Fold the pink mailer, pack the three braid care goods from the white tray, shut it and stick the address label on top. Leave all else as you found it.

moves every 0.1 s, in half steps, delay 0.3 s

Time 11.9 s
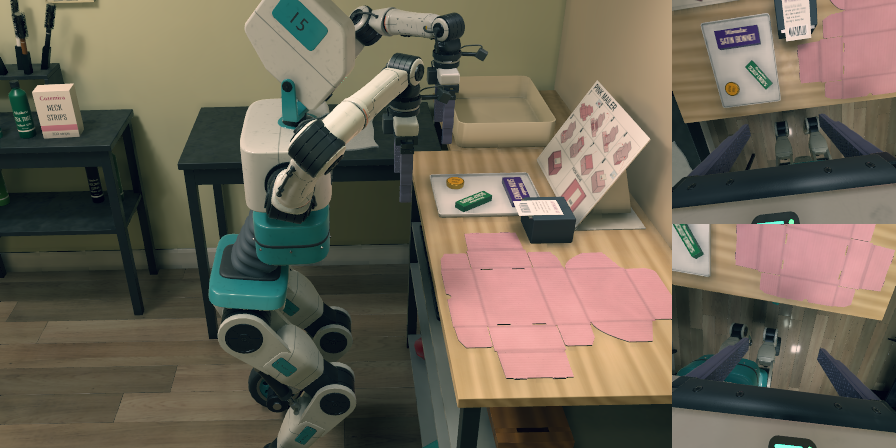C531 R532689602500600500502500400128e487637543 L563689673500600500502500400128e516635730

hold
R500496500 L500496500
R500484500e500484500 L500484500e500484500
R500468500e500466500 L500468500e500466500
R500454500e500456500 L500454500e500456500
R500448500e500454503 L500448500e500456497
R500450500e500456503 L500450500e500458497
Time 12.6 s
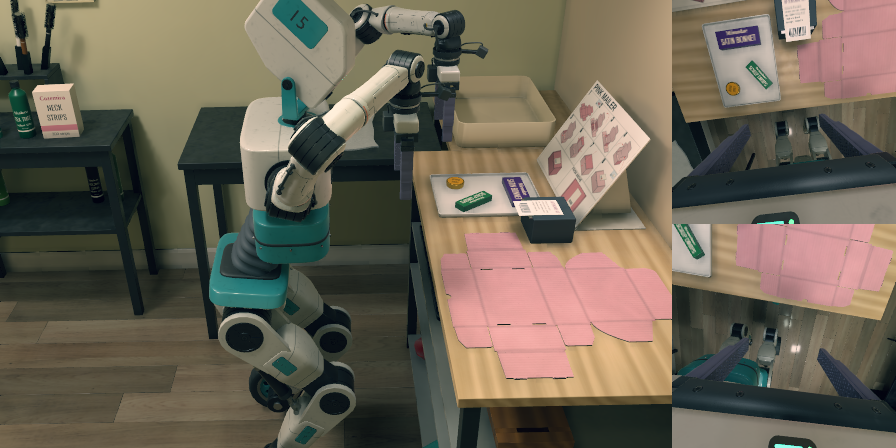C531 R532685602500600500502500400128e487634544 L563685673500600500502500400128e516632730

R500458500e500460500 L500458500e500460500
R500462500e500460500 L500462500e500460500
R500462500e500460500 L500462500e500460500
R500460500e500460500 L500460500e500460500
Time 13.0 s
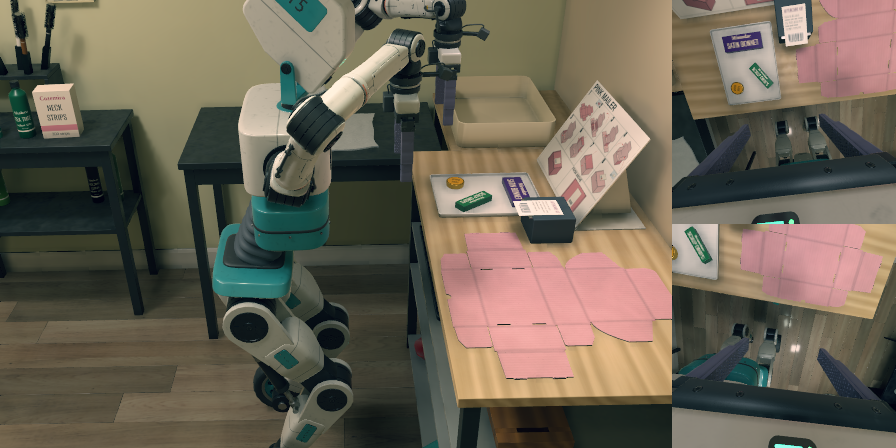C531 R532674602500600500502500400128e487624544 L563674673500600500502500400128e516622730

R500464500e501460499 L500464500e500460503
R500478500e501466496 L500478500e502466504
R500492500
hold
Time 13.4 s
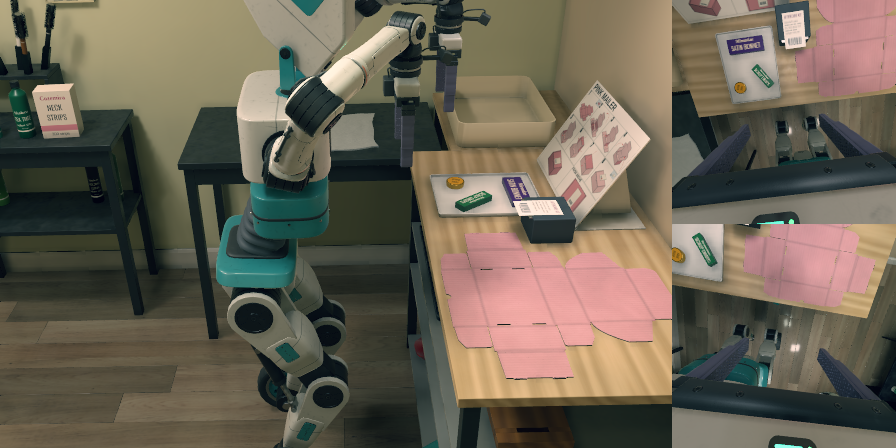C531 R532666602500600500502500400128e487615544 L563665673500600500502500400128e516613730

hold
L500496500
hold
hold
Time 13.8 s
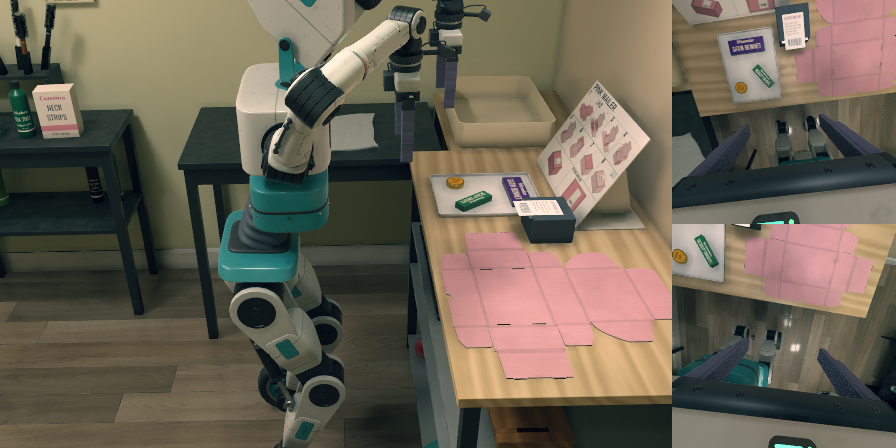C531 R532665602500600500502500400128e487613543 L563665673500600500502500400128e516611730

R501500499
R502500491501504499500
R505498483503508497500
R508496477503510497500e481504488
R509496470504512496500e474504487
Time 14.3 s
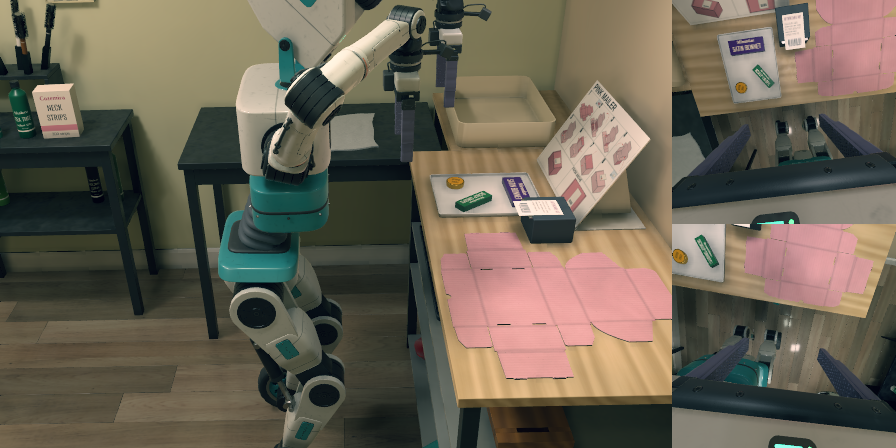C531 R532665602500600500502500400128e487614543 L563665673500600500502500400128e516611730

R510496466504514493500e471510481
R510498457505516494500e468516479
R511500450507520493500e465520476
R511500447508522494500e462526473
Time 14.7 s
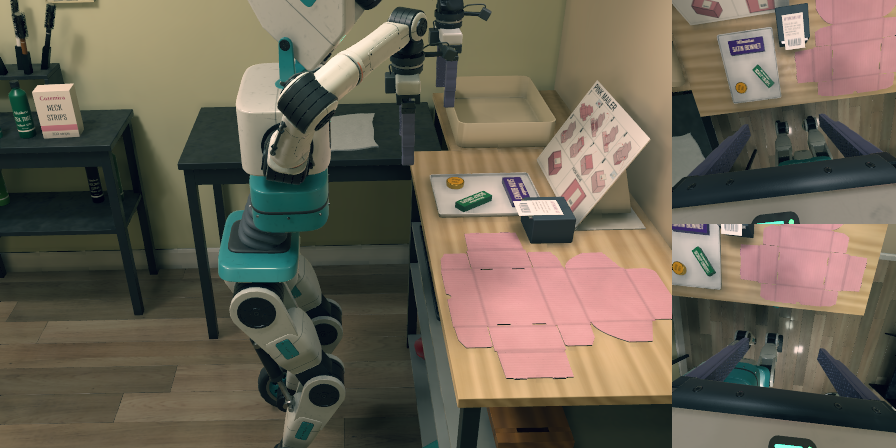C531 R533664596503600503493503400128e482615539 L563664674500600500502500400128e516611730

R508504444511522494500e462532470
R507508442511522494500e461538469
R507514442512522492500e461542469
R508520444514520494500e465550467
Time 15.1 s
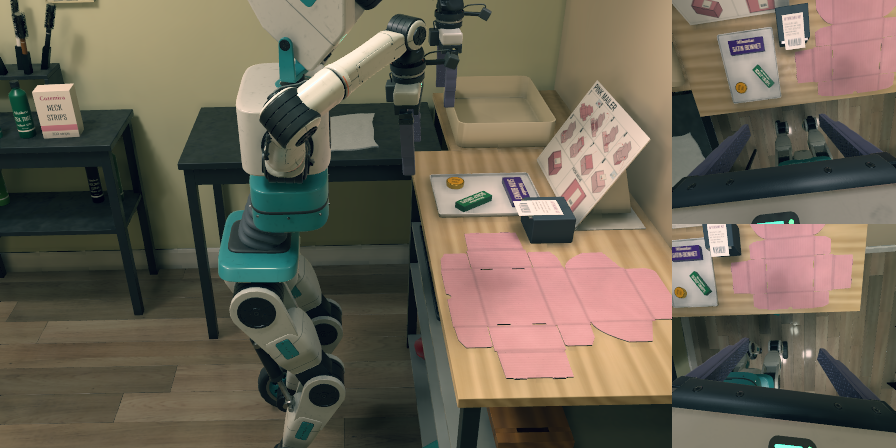C531 R536664585509599508478510403128e473622533 L563665673500600500502500400128e516611730

R506526449517518496500e472554469
R507534454518518498500e478560471
R508540461517516499500e483562474
R512544473517512499500e492566476
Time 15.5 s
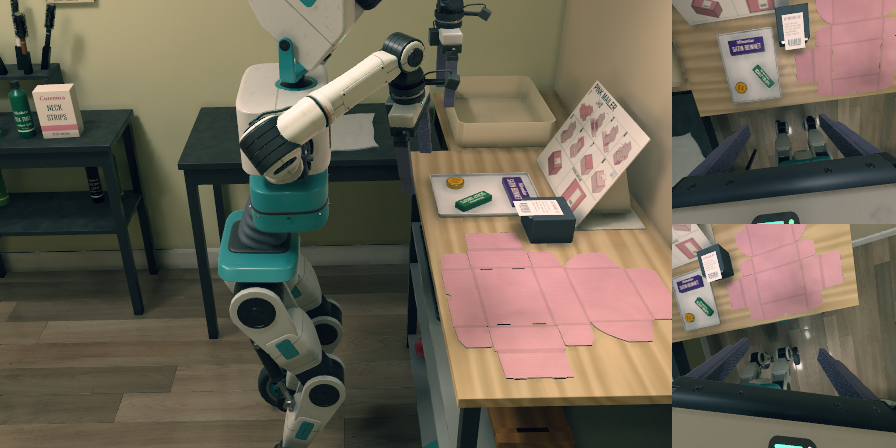C531 R537668573516597518464523409128e466633525 L563664673500600500502500400128e516611730

R515548484517508499500e501566479
R520552496517504502500e515568481
R522554509517500502500e522568485
R524554522514498502500e529564489
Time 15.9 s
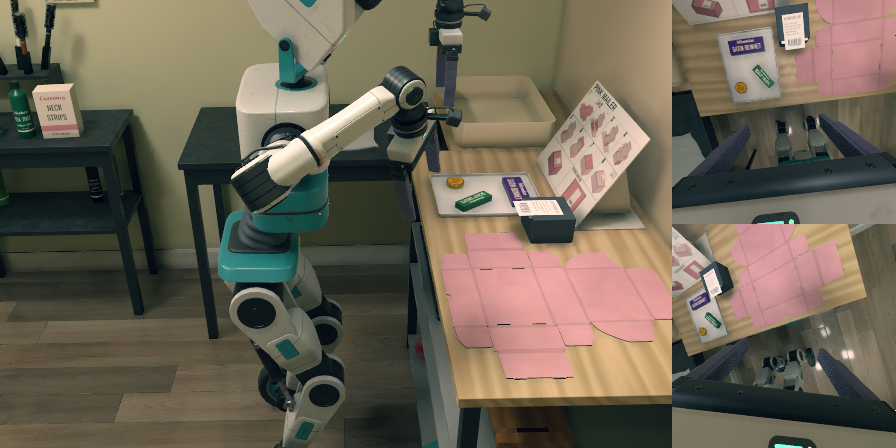C531 R540677565519593531455536418128e464649519 L563665673500600500502500400128e516611730

R525552534511494502500e544558491
R527550547509490502500e554554498
R529546554506486503500e560548503 Le499500501
R529540560503484503500e565538506
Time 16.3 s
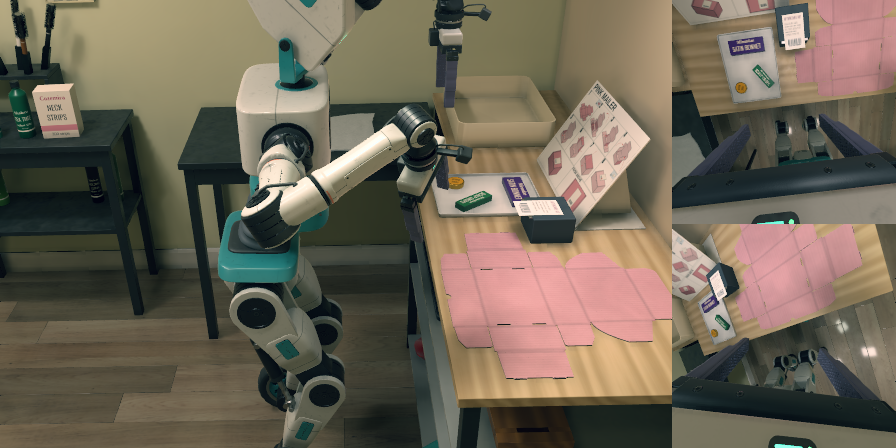C531 R545690570517588543456546423128e470663517 L563664673500600500502500400128e516611730

R528532564500482500500e567524510
R521532566496480499500e566514514
R520528564493480499500e566502517
R518524563490482499500e567494521
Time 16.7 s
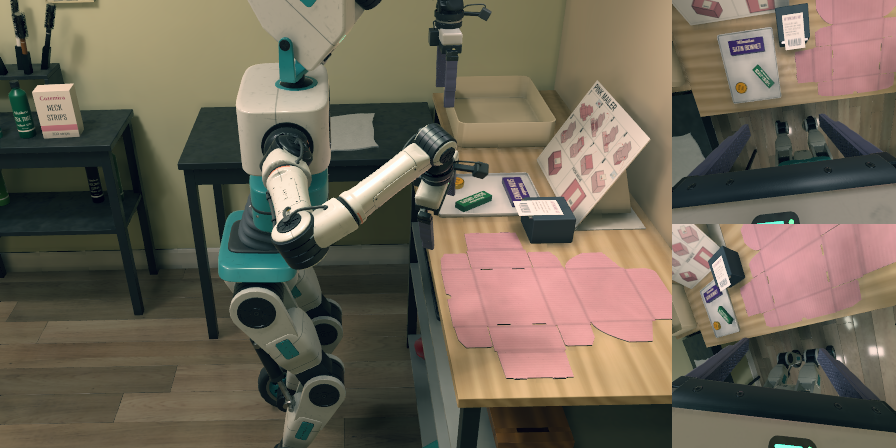C531 R551698581511587547463548420128e485671519 L563664673500600500502500400128e516611730

R516520556487482496500e559488522
R512518549486482495500e555480523
R510518542483482495500e551474525 Le500498503
R510516536483484495500e546472526 Le500504500
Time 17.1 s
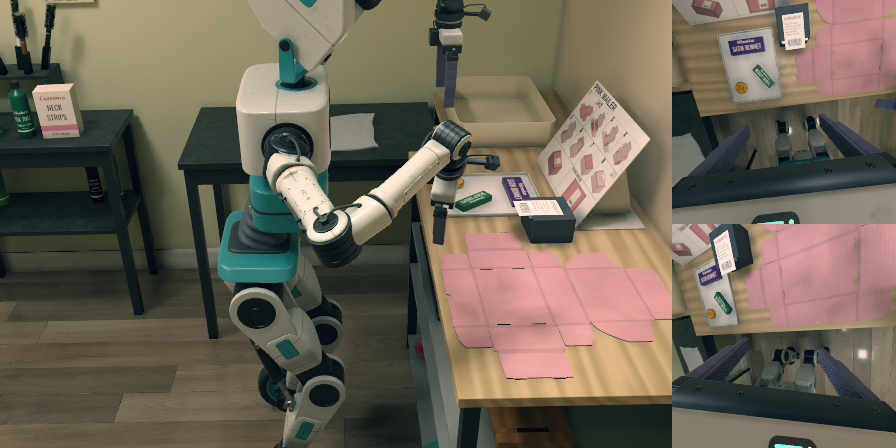C531 R555704595504590542476542413128e500671523 L563665673500600500502500400128e516611730

R511512529481486494500e541466527
R509510522481488494500e535466524 Le499502499
R508508515484490494500e528468523
R507508510484490494500e522466520
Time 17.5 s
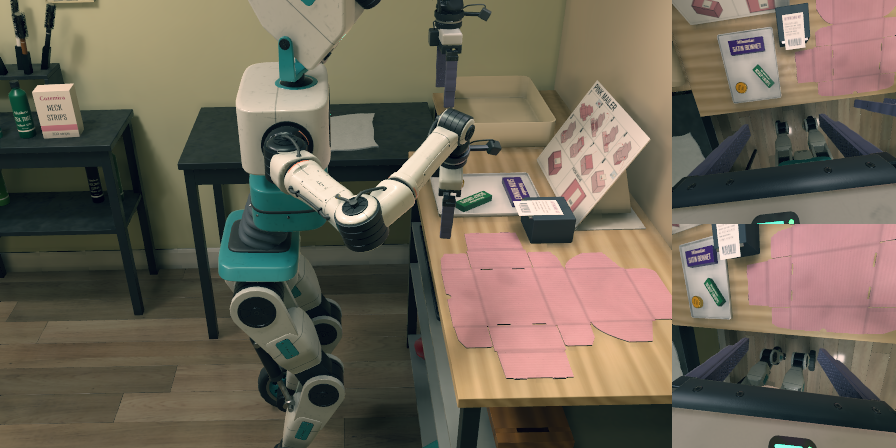C531 R558708604503595531489531405128e510664529 L563665674500600500502500400128e516612730

R507508507484492494500e519474518
R507504504486494495500e518474519
R507502501490496496500e510480512
R506502500493498496500
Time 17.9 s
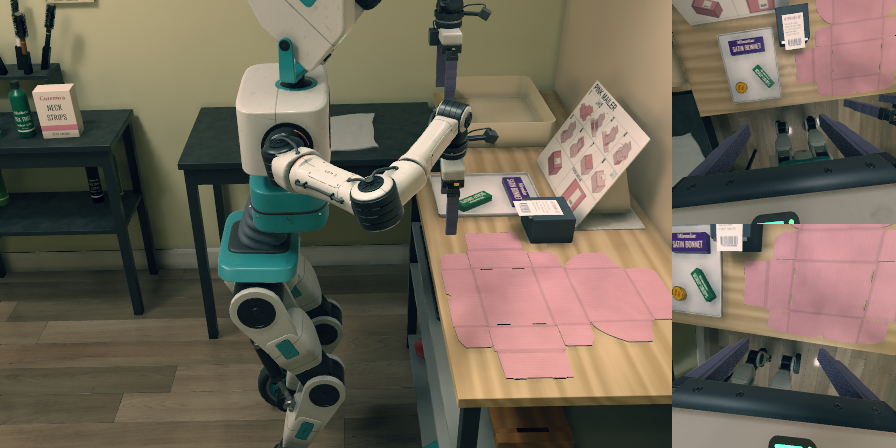C531 R560710607506598518498518402128e516657534 L563664673500600500502500400128e516611730

R503502500494498497500e506488508
R501500499496498499500e503490506
Re500494503
R500500500
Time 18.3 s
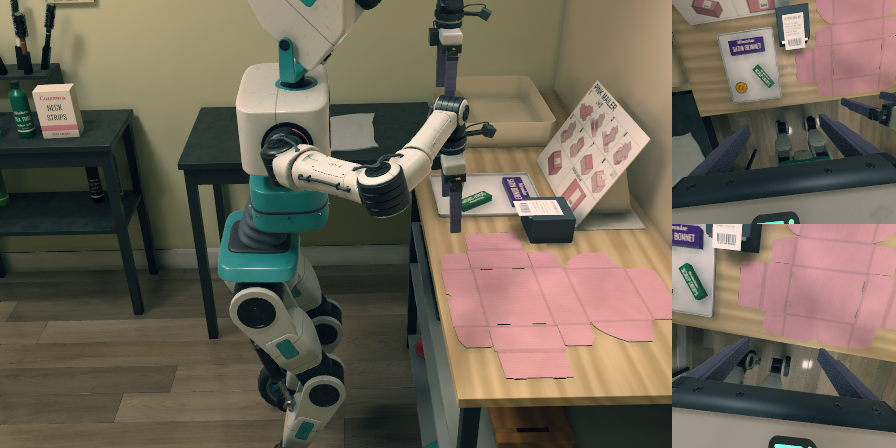C531 R561711607508599510501510401128e518654536 L563664673500600500502500400128e516611730

hold
hold
hold
B500500497
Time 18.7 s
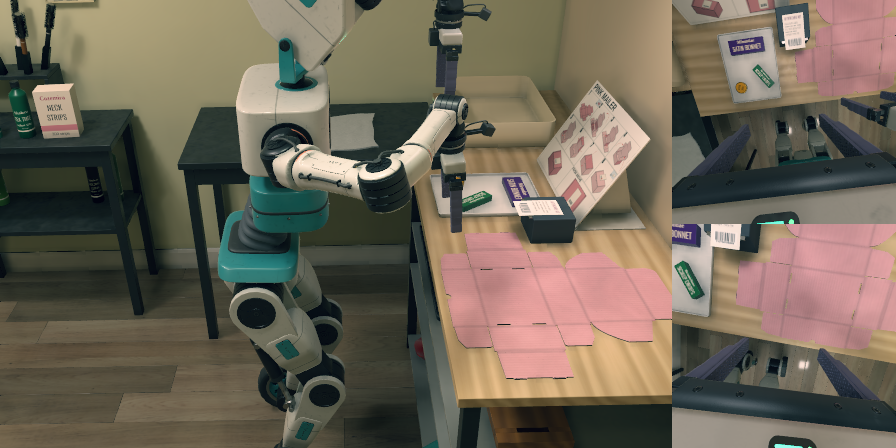C531 R561711607508599509502509400128e518653537 L563664673500600500502500400128e516611730

B500500491
B500500484
B500500477
B500500471
B500500465
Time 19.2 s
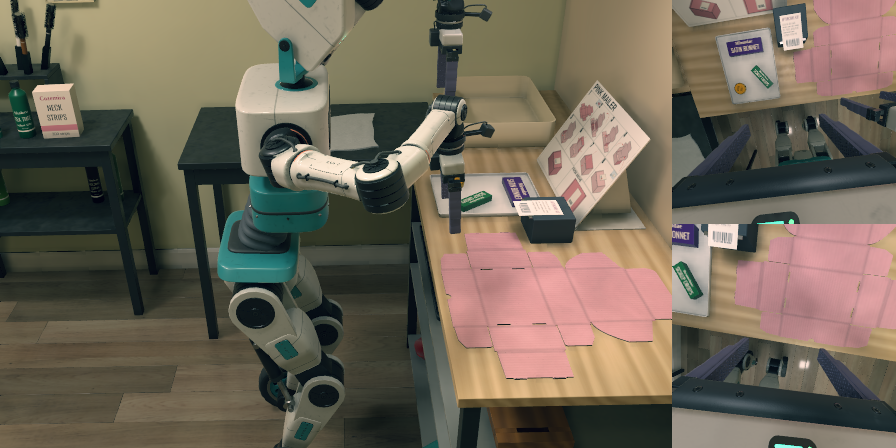C531 R560711605509599509499509400128e515653535 L563664671500600500500500400128e518611728

R500500497 L500500497 B500500458
B500500452
B500500447
B500500442
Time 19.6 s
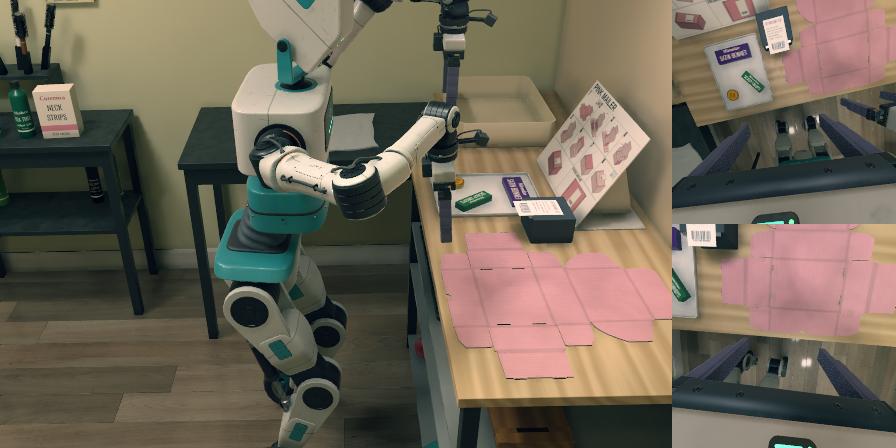C531 R553711592510599508487509401128e502653529 L565664657500600500487500401128e525611721

B500500437
B500500433
B500500429
B500500426
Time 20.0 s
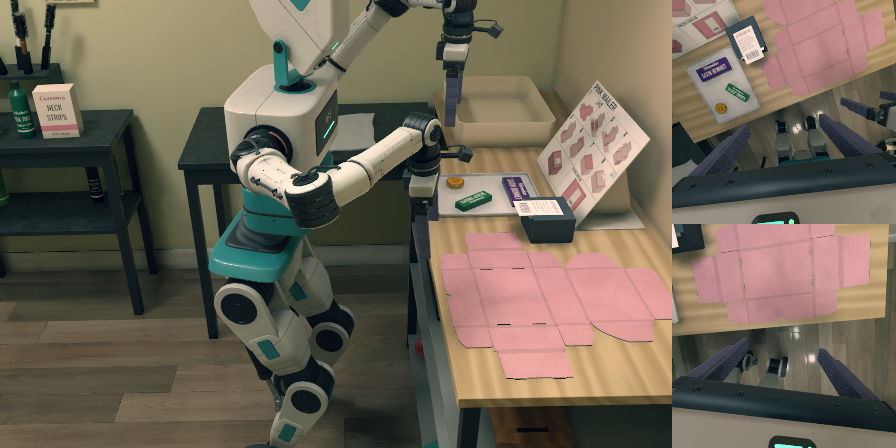C531 R542711577511599506472509405128e479653523 L564665639500600500472500404128e536611707

B500500423
R497500500 B500500420
B500500419
L499500499 B500500418
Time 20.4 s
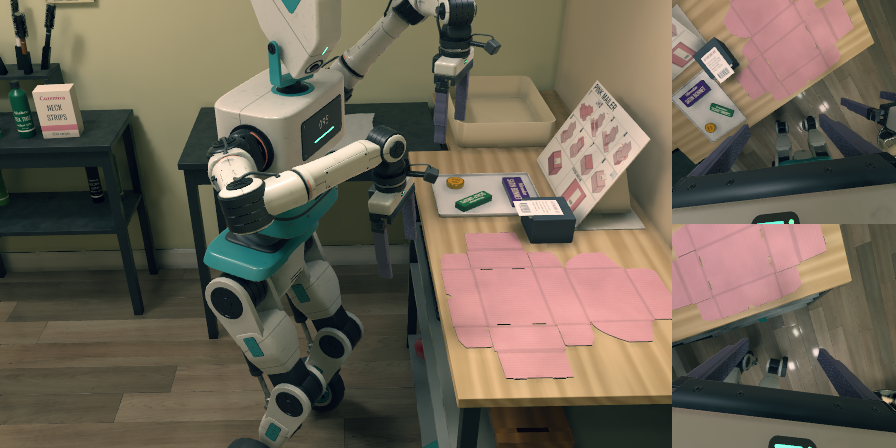C531 R519711557512599503448509415128e448653521 L556665612500600500448500414128e546611688

B500500417
B500500417
B500500417
B500500418
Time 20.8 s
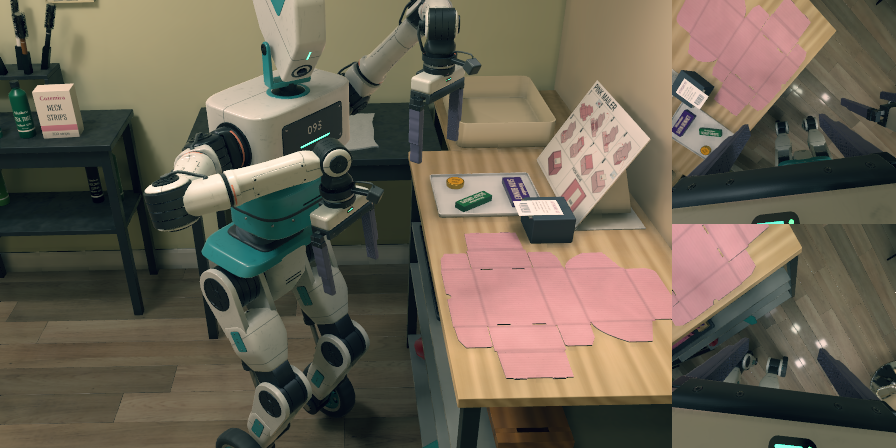C531 R495711545513599500431509429128e415653527 L544665590500600500431500428128e551611663

B500500420
B500500423
B500500425
B500500428
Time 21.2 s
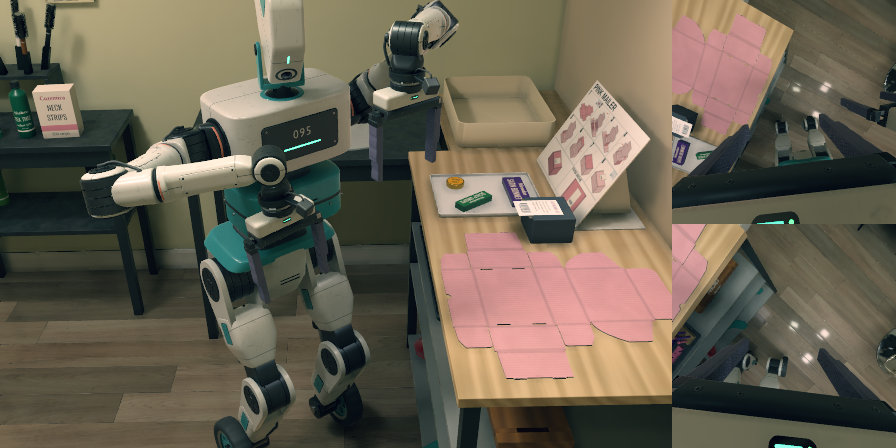C531 R467711538512599497415509448128e384653541 L525665570500600500415500448128e550611639

B500500432
R501500499 B500500437
B500500441
L503500500 B500500446
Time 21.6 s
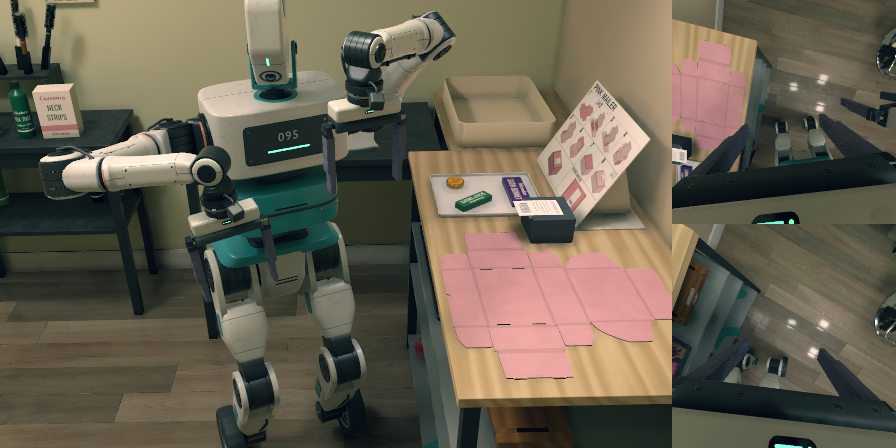C531 R441711539511599495406509468128e360653559 L504665556500600500405500468128e544611618

B500500452
B500500458
R501500501 B500500463
B500500469
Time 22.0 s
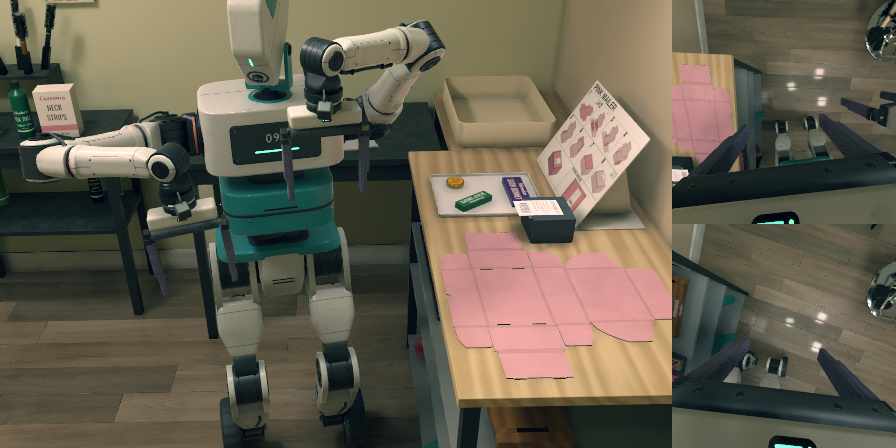C531 R422711542510599493402509485128e346653576 L487664549500600500401500484128e537611604

B500500476
R501500499 L501500501 B500500483
B500500490
B501500496
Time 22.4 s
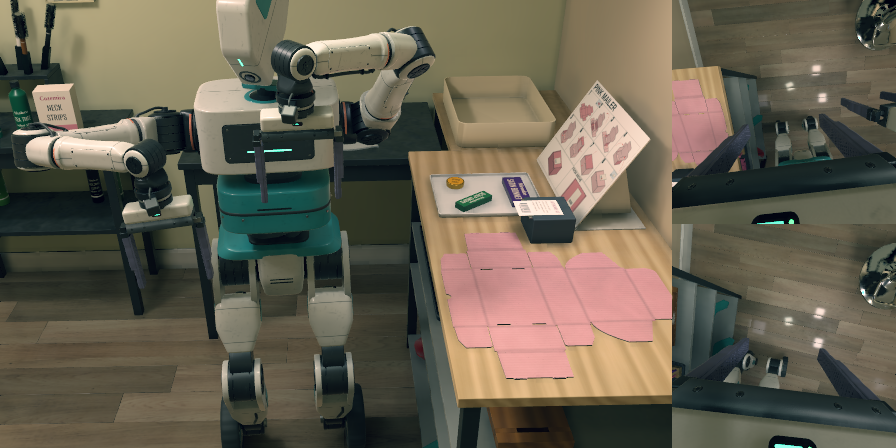C531 R411711546510599492401509494128e339653587 L477665546500600500400500494128e532611596

B509500500
L501500499 B522500501
R501502496 B536500500
B547500500
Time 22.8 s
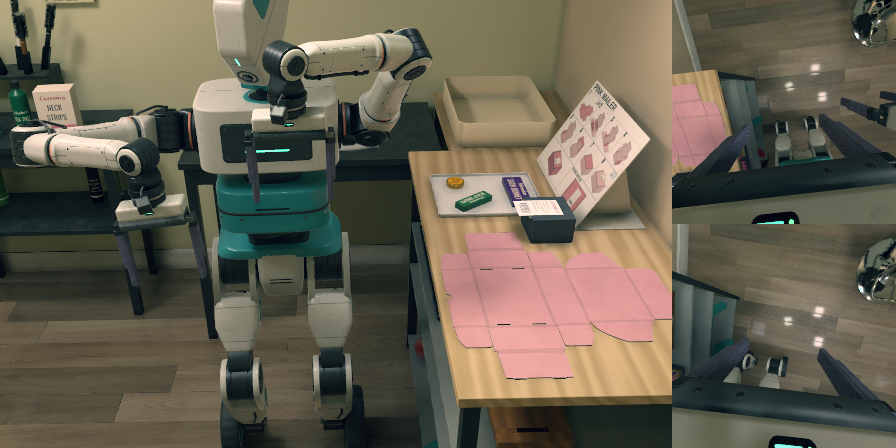C531 R409710546509599491400509496128e338653587 L475664545500600499400500496128e531611593

B555500500
B559500501
B558500501
B554500500
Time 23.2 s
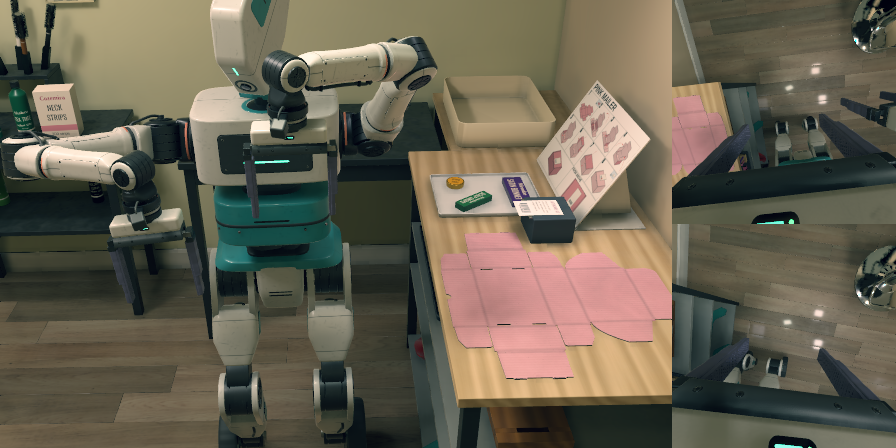C531 R410711526509599492400509496128e339653568 L476664526500600500400500496128e532611574

B546500500
B535500500
B521500500
B508500501
